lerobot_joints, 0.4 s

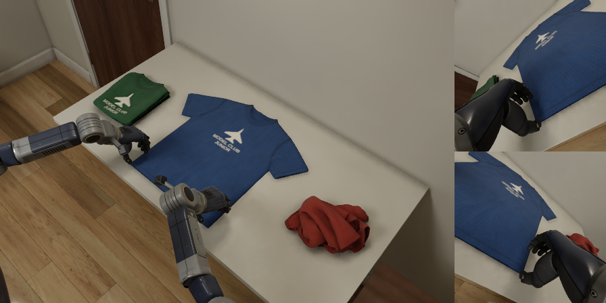R joints 18 65 -82 82 32 -75 61, 575 -19 847, 0 0 -100, 100 6 0, 49, tips 15 15 124, 21 78 125, 4 79 125, -12 80 122, -28 82 109. L joints 64 61 -83 92 43 -65 31, 556 306 846, 0 0 -100, -100 -6 0, 49, tips 15 -15 124, 21 -78 125, 4 -79 125, -12 -79 122, -27 -81 109. Torso joints 535. Base. Camera 163 -514 1897, 45 46 -77, 71 -70 0
{"right_j1.pos": 17.8, "right_j2.pos": 65.1, "right_j3.pos": -81.7, "right_j4.pos": 81.8, "right_j5.pos": 32.0, "right_j6.pos": -74.8, "right_j7.pos": 61.2, "right_grip.pos": 51, "right_thumb_x.pos": 14.9, "right_thumb_y.pos": 14.8, "right_thumb_z.pos": 124.2, "right_index_x.pos": 21.0, "right_index_y.pos": 78.4, "right_index_z.pos": 125.4, "right_middle_x.pos": 4.1, "right_middle_y.pos": 79.0, "right_middle_z.pos": 125.2, "right_ring_x.pos": -12.4, "right_ring_y.pos": 79.8, "right_ring_z.pos": 121.7, "right_little_x.pos": -27.5, "right_little_y.pos": 81.5, "right_little_z.pos": 109.0, "left_j1.pos": 63.8, "left_j2.pos": 60.9, "left_j3.pos": -82.7, "left_j4.pos": 92.2, "left_j5.pos": 42.7, "left_j6.pos": -65.1, "left_j7.pos": 31.0, "left_grip.pos": 51, "left_thumb_x.pos": 15.1, "left_thumb_y.pos": -14.8, "left_thumb_z.pos": 124.2, "left_index_x.pos": 20.9, "left_index_y.pos": -78.4, "left_index_z.pos": 125.4, "left_middle_x.pos": 4.2, "left_middle_y.pos": -78.9, "left_middle_z.pos": 125.2, "left_ring_x.pos": -12.4, "left_ring_y.pos": -79.2, "left_ring_z.pos": 121.6, "left_little_x.pos": -27.4, "left_little_y.pos": -80.9, "left_little_z.pos": 108.7, "t1.pos": 534.5, "forward.pos": 0.0, "left.pos": 0.0, "turn_left.pos": 0.0}

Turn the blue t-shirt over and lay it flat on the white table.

{"right_j1.pos": 17.9, "right_j2.pos": 63.8, "right_j3.pos": -83.7, "right_j4.pos": 80.2, "right_j5.pos": 30.8, "right_j6.pos": -72.1, "right_j7.pos": 62.1, "right_grip.pos": 51, "right_thumb_x.pos": 15.1, "right_thumb_y.pos": 15.2, "right_thumb_z.pos": 124.3, "right_index_x.pos": 21.0, "right_index_y.pos": 78.6, "right_index_z.pos": 125.4, "right_middle_x.pos": 4.1, "right_middle_y.pos": 79.2, "right_middle_z.pos": 125.4, "right_ring_x.pos": -12.5, "right_ring_y.pos": 79.8, "right_ring_z.pos": 121.7, "right_little_x.pos": -27.4, "right_little_y.pos": 81.0, "right_little_z.pos": 109.6, "left_j1.pos": 64.2, "left_j2.pos": 58.7, "left_j3.pos": -84.1, "left_j4.pos": 90.9, "left_j5.pos": 40.7, "left_j6.pos": -62.9, "left_j7.pos": 30.6, "left_grip.pos": 51, "left_thumb_x.pos": 15.3, "left_thumb_y.pos": -14.3, "left_thumb_z.pos": 124.3, "left_index_x.pos": 20.9, "left_index_y.pos": -78.6, "left_index_z.pos": 125.4, "left_middle_x.pos": 4.1, "left_middle_y.pos": -79.1, "left_middle_z.pos": 125.4, "left_ring_x.pos": -12.4, "left_ring_y.pos": -79.0, "left_ring_z.pos": 121.6, "left_little_x.pos": -27.5, "left_little_y.pos": -80.9, "left_little_z.pos": 108.7, "t1.pos": 534.5, "forward.pos": 0.0, "left.pos": 0.0, "turn_left.pos": 0.0}
